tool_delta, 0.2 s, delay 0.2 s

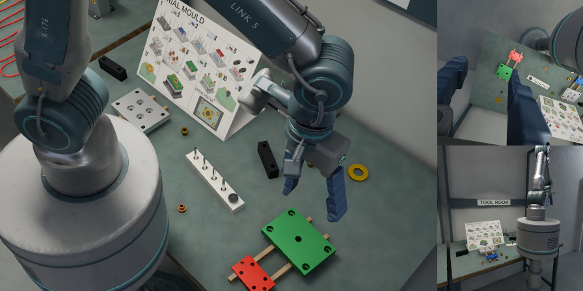R 123 679 446, -4 100 -5, -75 0 66, 74. Base. Camera 1156, 0 79 62, 100 0 0

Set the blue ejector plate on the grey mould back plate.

R445569554500506484500 B500500500
